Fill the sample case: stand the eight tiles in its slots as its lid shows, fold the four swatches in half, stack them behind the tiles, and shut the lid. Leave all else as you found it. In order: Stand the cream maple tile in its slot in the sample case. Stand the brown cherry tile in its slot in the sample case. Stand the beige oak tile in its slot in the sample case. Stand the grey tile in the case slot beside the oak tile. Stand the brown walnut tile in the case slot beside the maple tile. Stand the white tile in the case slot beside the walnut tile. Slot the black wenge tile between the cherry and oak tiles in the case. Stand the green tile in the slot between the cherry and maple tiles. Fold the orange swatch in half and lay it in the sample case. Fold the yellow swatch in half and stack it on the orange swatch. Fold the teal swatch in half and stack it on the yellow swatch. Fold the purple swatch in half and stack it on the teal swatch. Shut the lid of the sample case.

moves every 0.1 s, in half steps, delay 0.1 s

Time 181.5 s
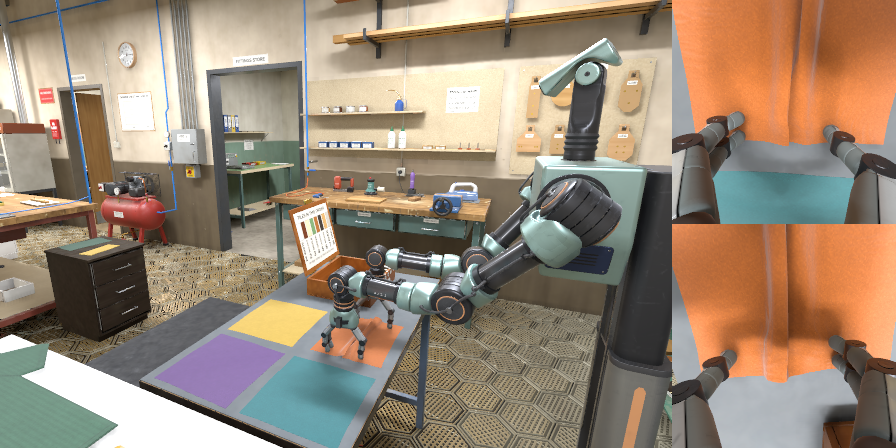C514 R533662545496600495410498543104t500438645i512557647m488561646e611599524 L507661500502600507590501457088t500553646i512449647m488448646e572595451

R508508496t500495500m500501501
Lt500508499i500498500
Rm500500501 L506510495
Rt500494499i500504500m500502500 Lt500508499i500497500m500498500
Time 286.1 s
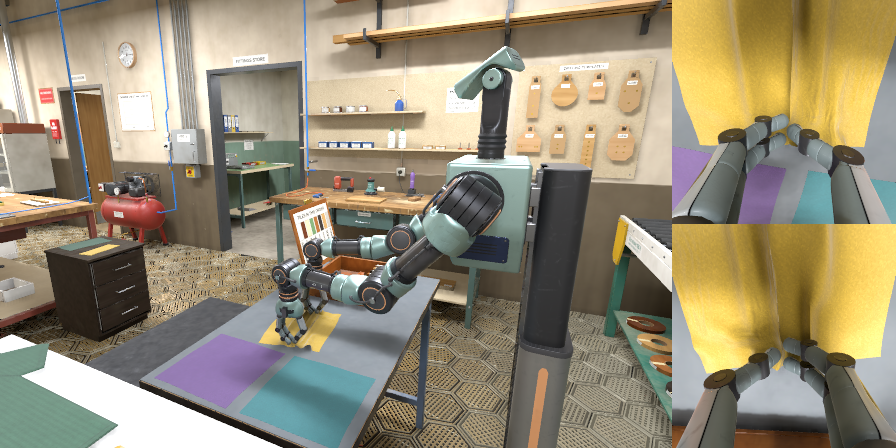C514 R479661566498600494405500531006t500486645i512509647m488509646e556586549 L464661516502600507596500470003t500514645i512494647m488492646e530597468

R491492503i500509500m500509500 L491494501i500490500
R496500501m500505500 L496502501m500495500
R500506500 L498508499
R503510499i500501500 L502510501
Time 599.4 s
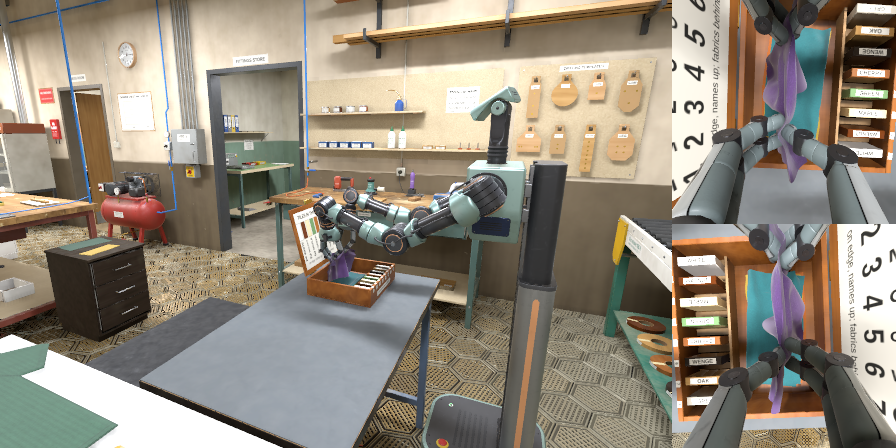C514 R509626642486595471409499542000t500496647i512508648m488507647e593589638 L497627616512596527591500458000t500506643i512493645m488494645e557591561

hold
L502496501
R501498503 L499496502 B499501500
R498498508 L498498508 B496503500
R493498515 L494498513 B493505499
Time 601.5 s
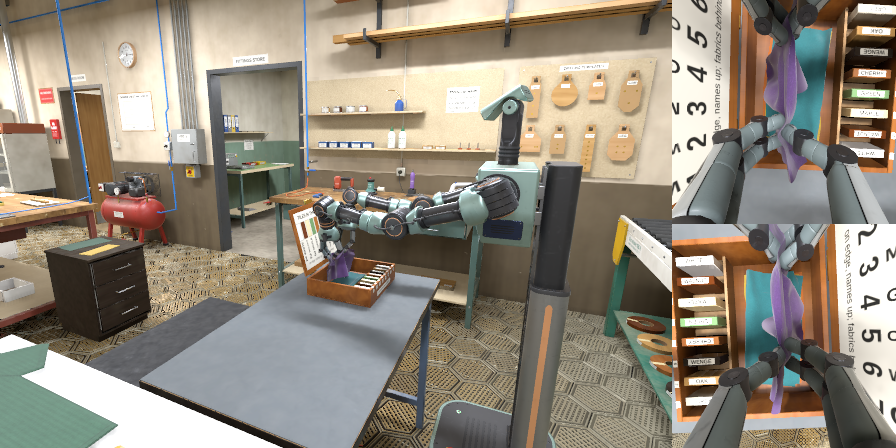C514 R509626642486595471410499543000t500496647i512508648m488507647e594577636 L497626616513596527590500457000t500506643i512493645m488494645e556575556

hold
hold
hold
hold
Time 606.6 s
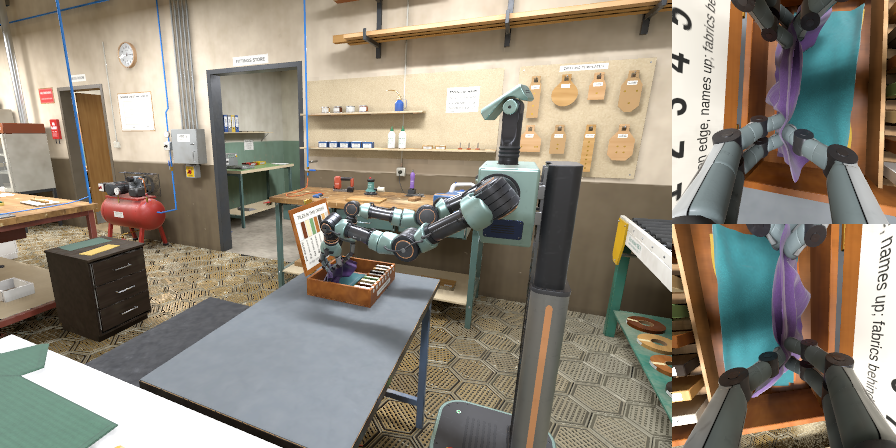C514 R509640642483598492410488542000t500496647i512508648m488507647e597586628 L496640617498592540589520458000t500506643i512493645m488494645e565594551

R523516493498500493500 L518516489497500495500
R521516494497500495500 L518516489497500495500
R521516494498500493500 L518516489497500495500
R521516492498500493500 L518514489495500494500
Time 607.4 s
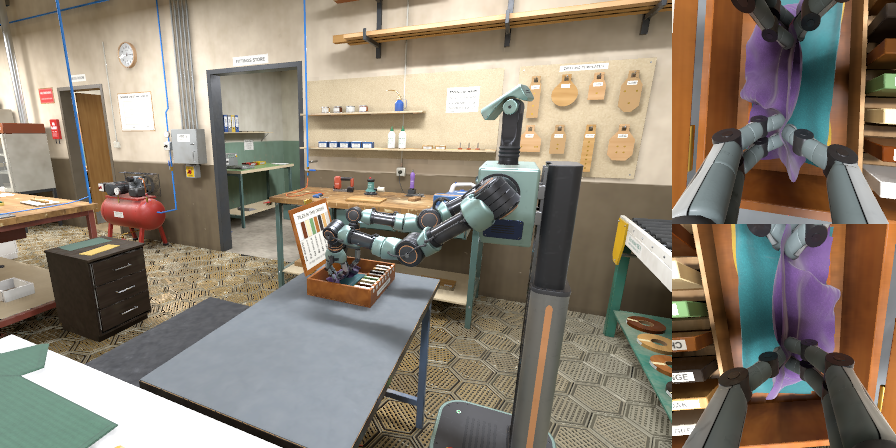C514 R516647639491599489410496543000t500496647i512508648m488507647e599590627 L502647613505593537590512458000t500506643i512493645m488494645e568598550

R518514495498500493500 L516510490497500495500
R521512494497500495500 L516512490497500495500
R521514494497500495500 L516512490497500495500
R518512495497500495500 L518512491497500495500t500492497
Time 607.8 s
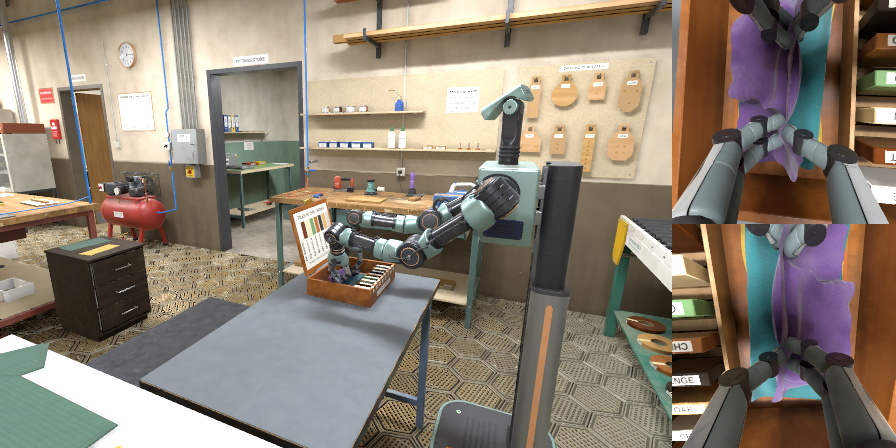C514 R519650637495599487409501543000t500496647i512508648m488507647e600592626 L506651612509593535590508458000t500506643i512493646m488494645e569599549

R514508496497500495500 L513506492497500495500
R509504499 L506502495
Lt500492496i500508497m500507497
hold
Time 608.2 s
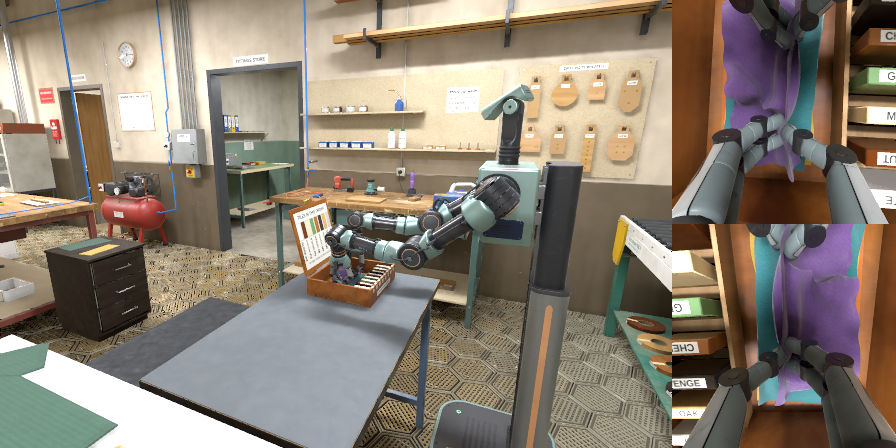C514 R520652637497599486410503542000t500496647i512508648m488507647e600592627 L507652611511593534590505457000t500505643i512493646m488494645e569599549

hold
R501500503t500514493 Lm500508497
R498502506503500499500t500511494i500490496m500491496
R498502506t500500497i500498498m500499498
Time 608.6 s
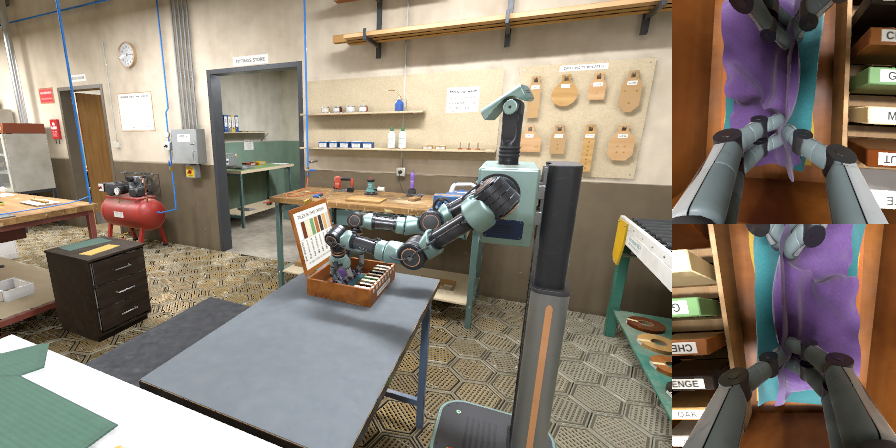C514 R520652637497599486409503542000t500496647i512508648m488507647e600591627 L507652611511593534590505457000t500505643i512493646m488494645e569599549

R498502506503500503500t500497498m500499499
R499504504t500488499i500508499m500509500
R499504504503500505500t500487499i500509499m500510500
R499500504503500505500t500489499i500509500m500509500 Lt500491496
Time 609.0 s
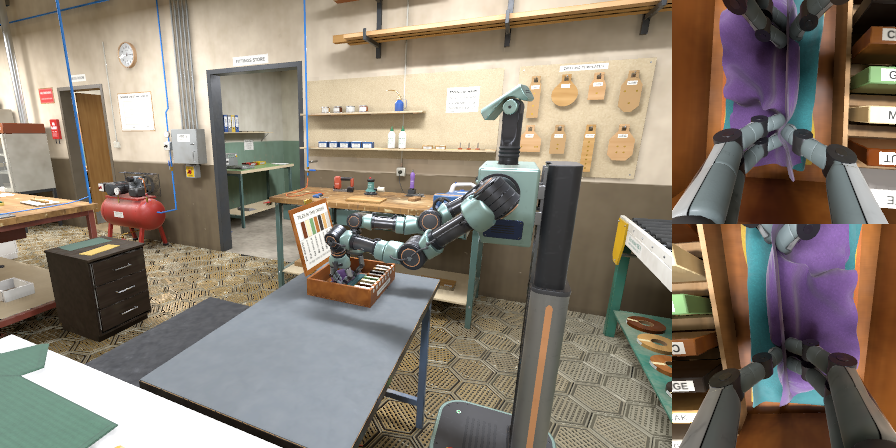C514 R519653638495599488409501542009t500486645i512513646m488513646e600591627 L507652611511593534590505458000t500505643i512493646m488494645e569599549

R503500503503500505500t500496500i500504500m500504500
R507500504503500505500t500501500i500500501m500501500
R509500505501500504500m500499500
R508500509501500504500 Li500508496
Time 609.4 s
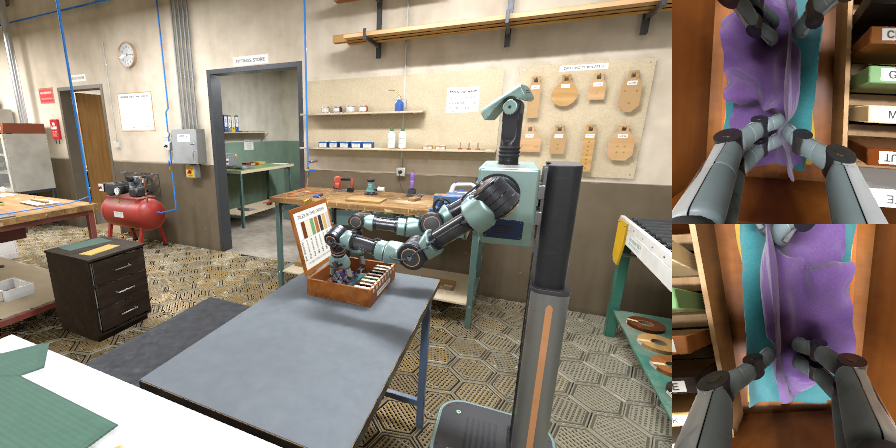C514 R519654639492599489410497542016t500483645i512516647m488516646e602594626 L507652611511593534590505458000t500505644i512493646m488494646e569599549

R508500509503500505500
R510500509503500505500t500502500i500497499m500498500
R510498509503500505500t500506498i500494498m500495498
R507498511t500508497i500492497m500493498
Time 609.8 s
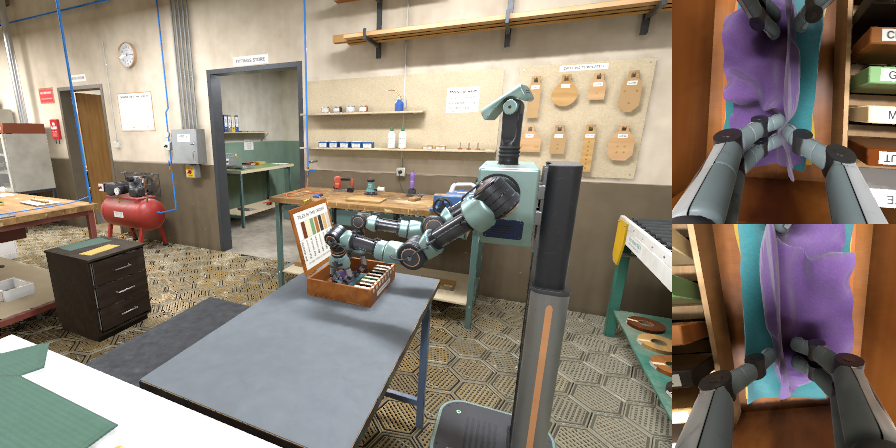C514 R520654642489599491410494542011t500485645i512513646m488514646e604598626 L507652611511593534590505457000t500505644i512494646m488494646e569599549

R508498509503500505500t500505499i500495499m500496499
Rt500501500i500499500m500499500
Rt500498501m500501501
Rt500498501i500501501
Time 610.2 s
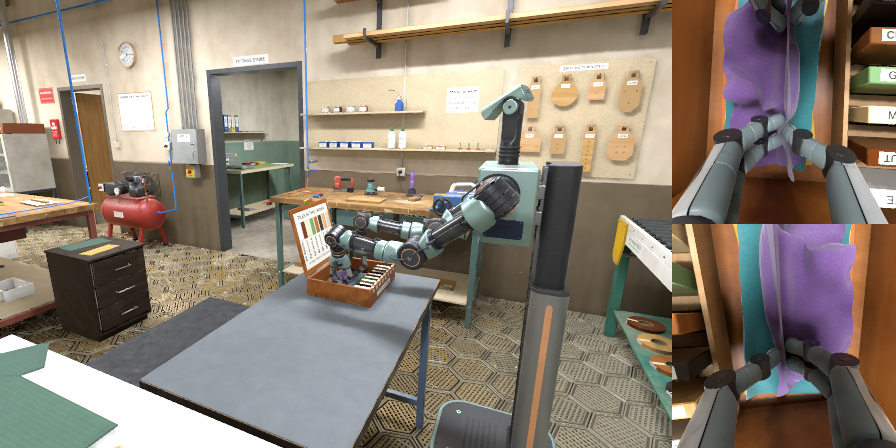C514 R521654643486599492410491542004t500489643i512509645m488511645e606599626 L507652611511593534590505457000t500505644i512494646m488494646e569599549

Rt500498501i500501501m500501501
Rt500498501i500501501
hold
R502498501m500501500
R505500504499500502500
R506502508499500504500i500501500
R507504511498500506500
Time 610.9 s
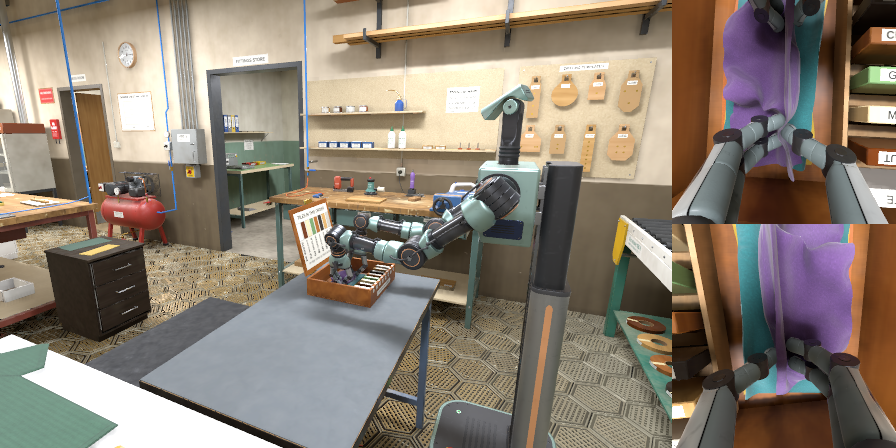C514 R521655644485599491410490542007t500487645i512511646m488512646e607600626 L507652611511593534590505457000t500505644i512494646m488494646e569599549

R506502513500500506500
R509502511500500506500
R510500509500500506500
R510500509501500504500
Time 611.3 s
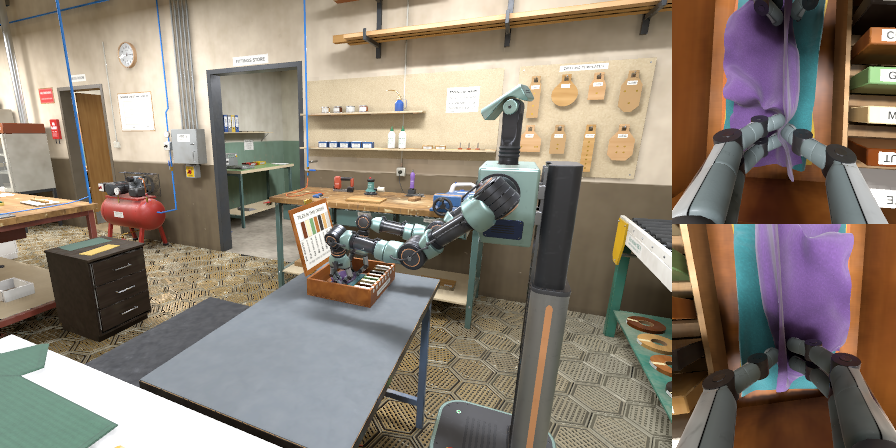C514 R522655646481598491410487542008t500487645i512511646m488512646e609603627 L507652611511593534590505457000t500505644i512494646m488494646e569599549

R508498509501500504500
R505498506
hold
hold
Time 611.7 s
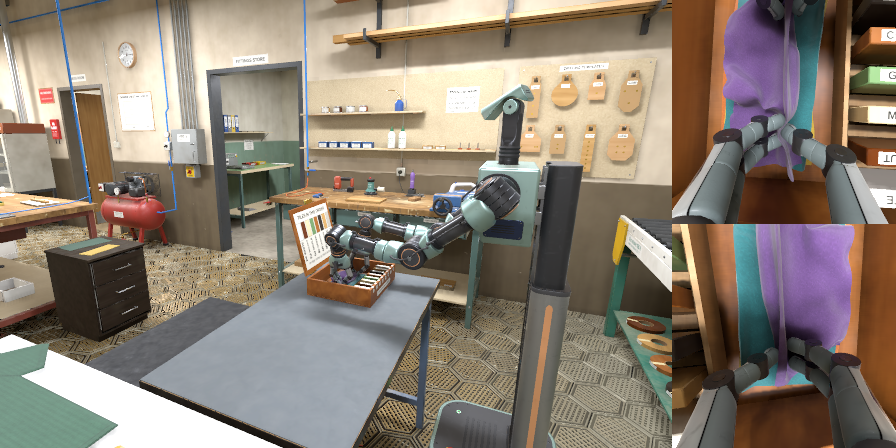C514 R523655647479597491411485542008t500487645i512511646m488512646e611604627 L507652611511593534590505457000t500505644i512494646m488494646e569599549

R503498499
hold
Ri500499500m500499500
Rt500503499i500497499m500497499
R503498499499498497500t500504499i500496499m500496499
R505500497t500508497i500494498m500494498
R505500497497500497500t500509496i500492497m500493497
R507500498497500495500t500508496m500493497
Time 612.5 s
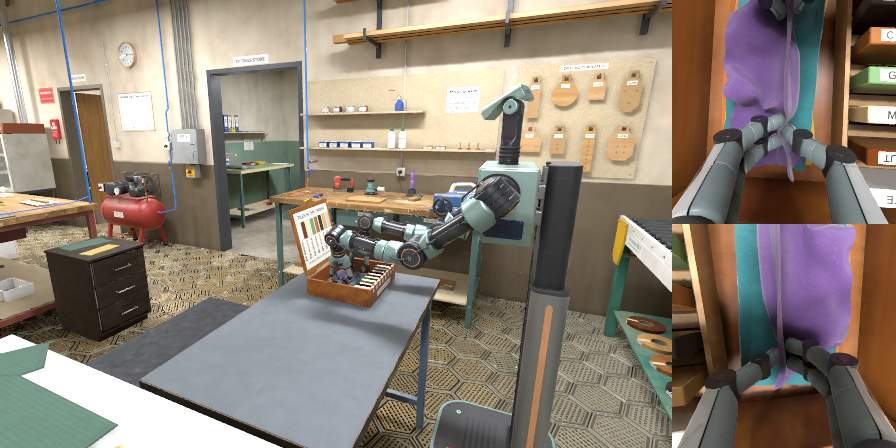C514 R523656647481598490410486542000t500492643i512507645m488508645e610604628 L507652611511593534590505457000t500505644i512494646m488494646e569599549

R504498499497500495500t500507497m500494498
R505498497499500496500t500506498i500494498
R505498497499500497500
R505498497499500497500
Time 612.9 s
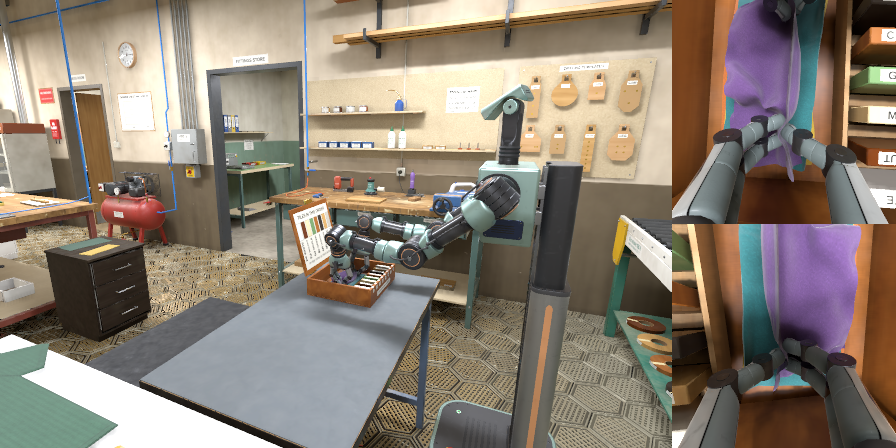C514 R524656647484598489410490542000t500493643i512506645m488507645e609603628 L507652611511593534590505457000t500505644i512493646m488494646e569599549

Rt500507497m500494498
Ri500493497
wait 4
R502492501503500499500 L503496499499500502500
R500486500 L502494501497500503500
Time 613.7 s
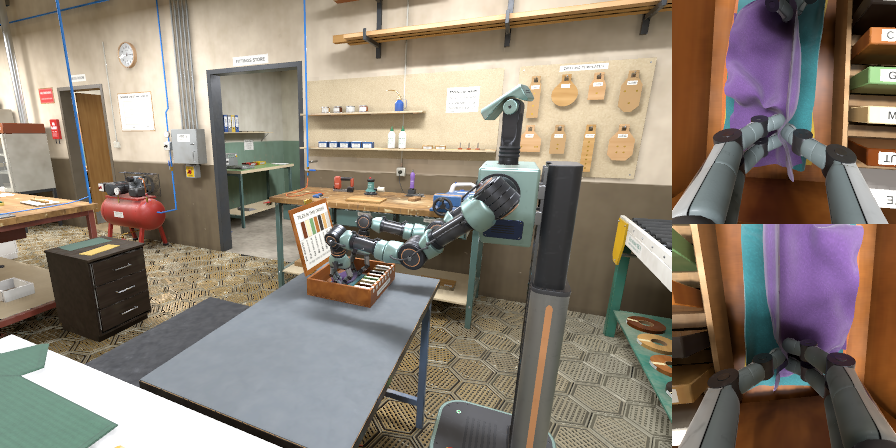C514 R524656647485598488410491542000t500493643i512506645m488506645e609602629 L507652611511593534590505457000t500505644i512493646m488494646e569599549

R498482499503500497500 L502494501
R500484500503500497500 L500492500495500503500
R500484500503500497500 L500492500
R500482500505500497500 L501490503497498503500
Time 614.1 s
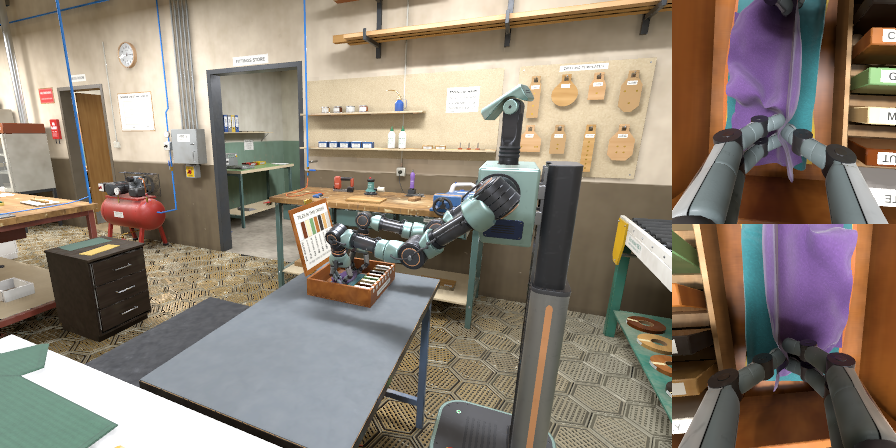C514 R524653647487599490410492542000t500493643i512506645m488506645e607601628 L507651611509594531590506457000t500505644i512494646m488494646e569599550

R497480501 L500490500495498503500
R497480501503500497500 L499486502495500503500
R497480503503502497500 L497482503494500505500
R495480503504500499500 L497482503494500505500
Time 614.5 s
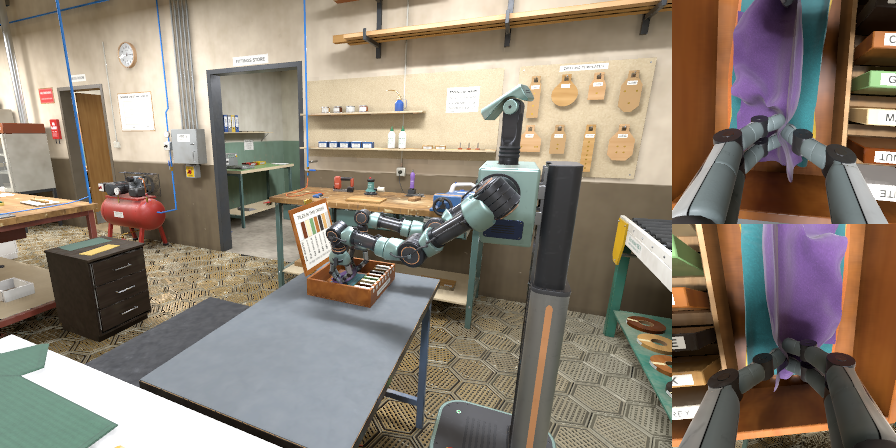C514 R523650648489599493410493542000t500493643i512506645m488506645e605598628 L506649612507596529590506458000t500505644i512494646m488494646e569597552

R495478503504500499500 L494480505494500505500
R495478503 L495480503494500505500
R493478502503500499500 L497480503
R495482503503500499500 L497482503497500503500
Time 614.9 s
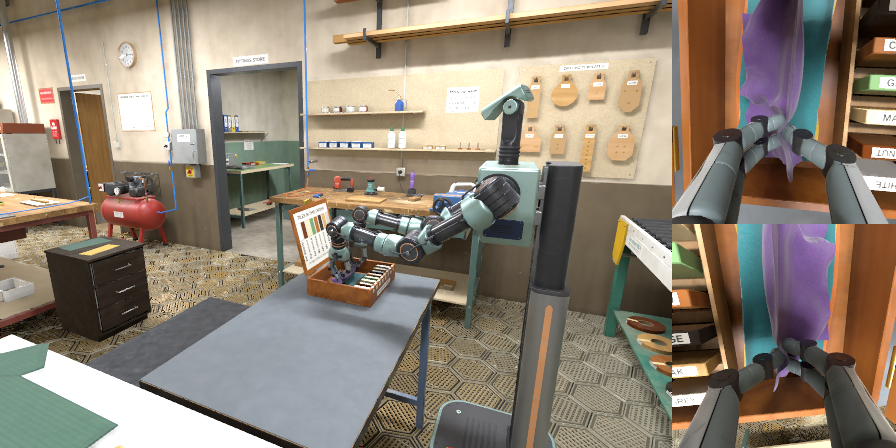C514 R522646649490599495410493542000t500493643i512506645m488506645e603596628 L505646613504597525590507458000t500505644i512494646m488494646e568595554

R497486501503500499500 L497488501497500503500
hold
hold
hold
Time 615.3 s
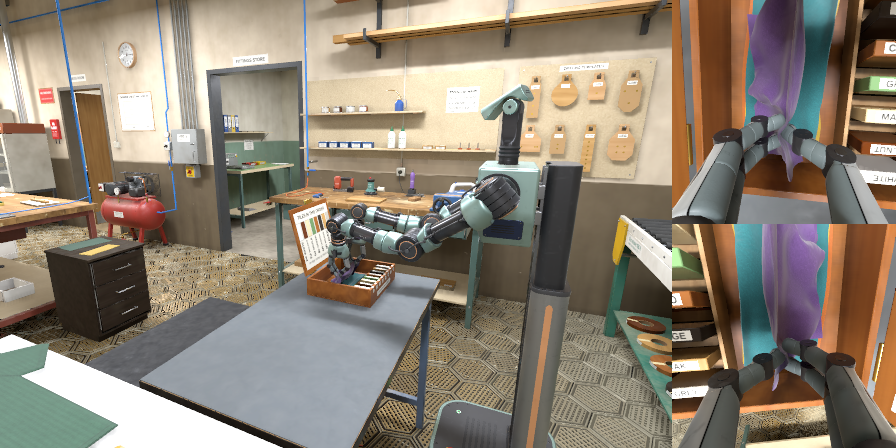C514 R521644649491600497410493542000t500493643i512506645m488506645e602595628 L504644613503597523590508458000t500505644i512494646m488494646e568594555

R497490501502500501500 L497488501499500502500
R490480505 L492478506499500504500
R486472506503500503500 L487472506499500504500
R487472508 L487474506497500503500
R489474507503500503500 L487474506496498505500
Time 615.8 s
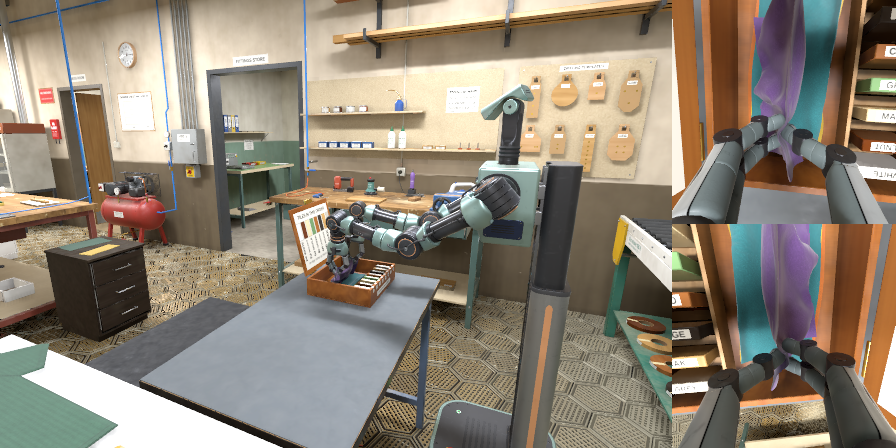C514 R518640650490599498410491542000t500493643i512506645m488506645e600592629 L502640614501597523590509458000t500505644i512494646m488494646e566591556

R489474507 L487474506498498506500
R487474506503500503500 L487474506498500506500
R487474506 L487474506498500506500
R490474505501500504500 L490474505
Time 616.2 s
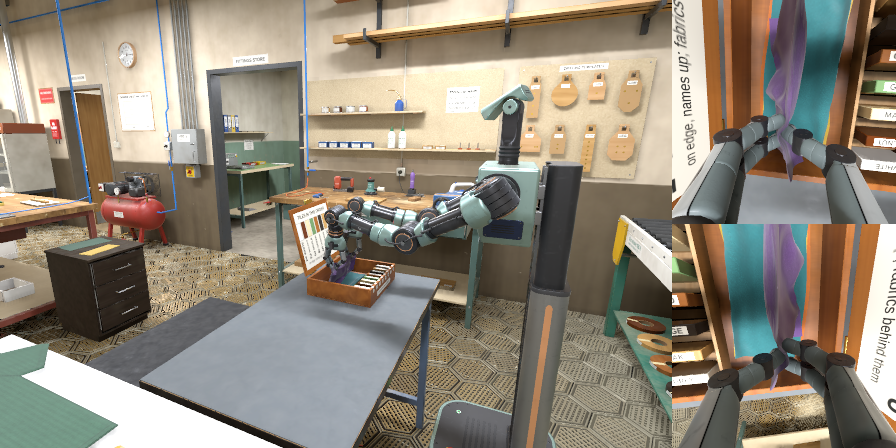C514 R515635652488599500410489542000t500493643i512506645m488506645e598588630 L498635616497598520590511458000t500505644i512494646m488494646e564587558

R490474505501500504500 L491474503499500504500
R490472505503500505500 L491472503501500504500
R492472504 L492472504501500504500
R493472502503500503500 L492470504503500505500
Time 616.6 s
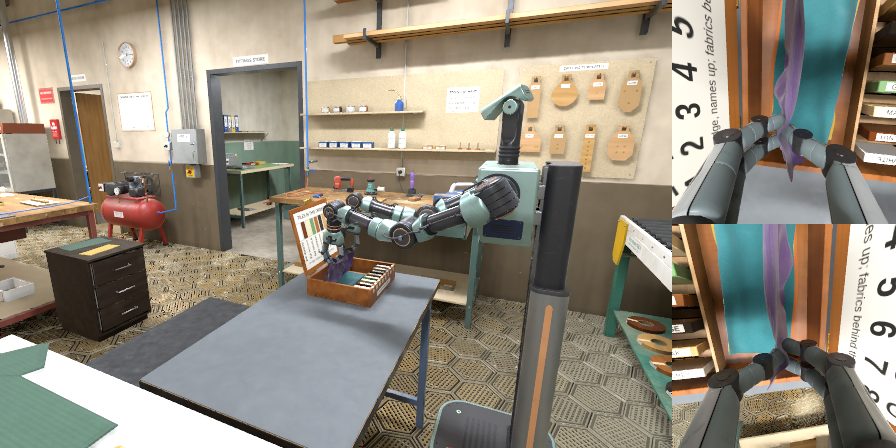C514 R512631653485599501410486542000t500493643i512506645m488506645e597586631 L496631617495598520590514458000t500505644i512494646m488494646e563584559

R493470502503500505500 L493470502503500505500
R492470504503500505500 L493472502503500505500
R494474505 L493474502501500504500
R497482501501500503500 L497482501
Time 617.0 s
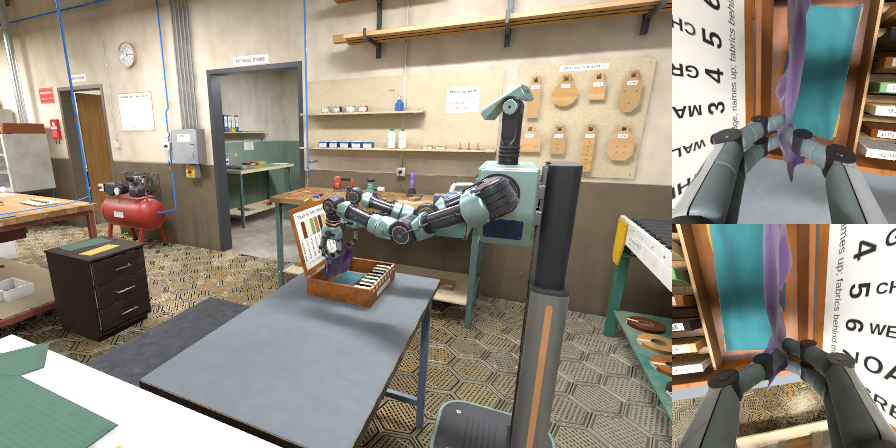C514 R510625654483598503411483541000t500493643i512506645m488506645e596583632 L494625618491597522589517458000t500505644i512494646m488494646e562582559

L500490500
hold
hold
hold
